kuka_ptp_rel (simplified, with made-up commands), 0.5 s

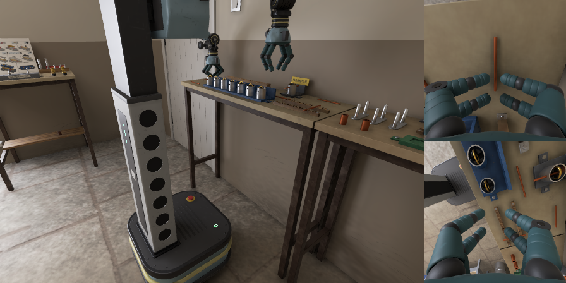R joints 117 50 -125 125 -84 68 -92, 384 -173 961, 0 1 -100, 94 -33 -1, 32, tips 19 -24 131, 19 24 131, -19 24 131, -19 -24 131. L joints 85 60 -113 78 -87 63 13, 499 403 836, 0 0 -100, 100 -9 0, 13, tips 19 15 109, 19 -15 109, -19 -15 109, -19 15 109. Torso joints 729. Base. Camera -314 -755 1063, 51 74 -43, 82 -57 -1

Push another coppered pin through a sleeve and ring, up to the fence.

R: GRIP(32.1)
L: PTP_REL {A1 -2.51, A2 -1.35, A3 -0.06, A4 -2.08, A5 0.06, A6 -2.55, A7 0.05}
L: GRIP(13.1)
